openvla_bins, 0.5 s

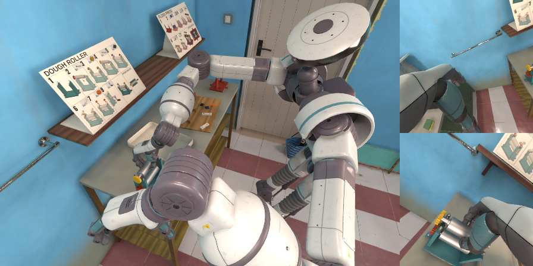R -253 153 1053, -1 74 67, -93 -25 27, 33, tips 22 31 153, 34 84 154, 9 85 155. L -140 225 499, 0 74 67, 100 1 -1, 119, tips 21 14 152, 30 -130 154, 6 -130 154. Base. Camera 1796, 0 -75 -67

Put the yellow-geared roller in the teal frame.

128 132 132 129 131 129 38 128 128 128 128 128 128 128 128 128 128 128 128 128 128 128 255 128 128 128 128 128 128 128 128 128 128 128 128
